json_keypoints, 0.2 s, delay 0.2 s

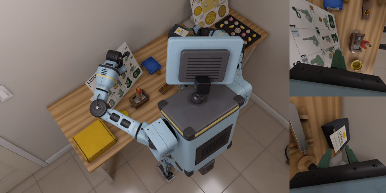R 685 -536 109, 79 13 -60, 56 24 79, 45. L 543 160 256, 7 -20 -98, -100 3 -8, 0. Base. Camera -251 486 1451, 41 -26 -87, -54 -84 -1
{"right": {"points": [590.4, -551.3, 180.6, 667.3, -544.1, 83.2, 703.6, -528.5, 134.6]}, "left": {"points": [534.9, 184.6, 373.0, 533.3, 160.6, 255.0, 553.2, 160.1, 256.5]}, "base": [0.0, 0.0, 0.000]}

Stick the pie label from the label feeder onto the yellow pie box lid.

{"right": {"points": [607.6, -538.7, 158.0, 688.0, -531.1, 63.5, 722.6, -516.9, 116.4]}, "left": {"points": [534.9, 184.5, 373.1, 533.4, 160.5, 255.2, 553.4, 160.0, 256.7]}, "base": [0.1, 0.1, 0.000]}
